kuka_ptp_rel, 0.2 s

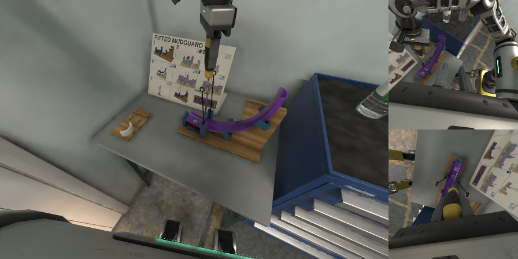R joints 119 -5 -115 52 -51 89 121, 512 29 1083, 0 0 -100, 95 31 0, 29. L joints -14 122 45 107 -13 68 -46, 343 144 1259, 5 -78 -63, -99 -11 6, 25. Torso joints 397. Base. Head 9 51. Camera 115 12 1264, 62 10 -78, 16 -99 0

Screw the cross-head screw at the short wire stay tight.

R: PTP_REL {A1 -0.76, A2 -0.21, A3 2.69, A4 -2.06, A5 -2.09, A6 2.50, A7 -17.30}
R: GRIP(19.3)
L: PTP_REL {A1 -0.14, A2 0.07, A3 -0.01, A4 -0.10, A5 0.02, A6 -0.01, A7 -0.10}
